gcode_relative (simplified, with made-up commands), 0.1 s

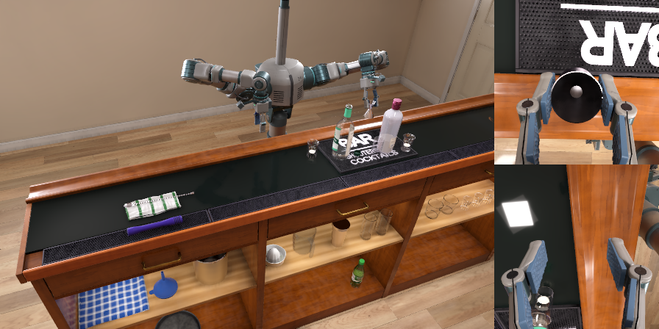R 340 -275 155, 0 0 -100, -99 11 0, 60. L 379 316 155, 48 -4 -88, -7 -100 1, 42. Base. Camera 1643 -905 1045, -73 32 -61, 40 92 0

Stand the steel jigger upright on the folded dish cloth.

T2 G91 G1 X0.0 Y0.0 Z0.0 A0.0 B0.0 C0.0 S24.4
M100 (base) -1.1 -27.1 0.0
